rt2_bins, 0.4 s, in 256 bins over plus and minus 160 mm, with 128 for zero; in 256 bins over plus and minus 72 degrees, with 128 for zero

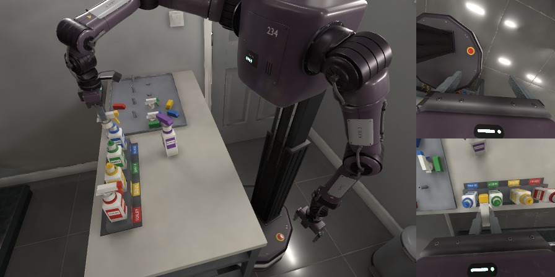R 579 -285 1118, 0 0 -100, 25 97 0, 16. L -59 280 568, -1 0 -100, 0 100 0, 110. Base. Camera 580 470 1625, -36 -63 -69, -86 50 0

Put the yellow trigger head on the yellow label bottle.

0 154 213 125 128 128 128 255 128 128 128 128 128 128 0 128 128 128
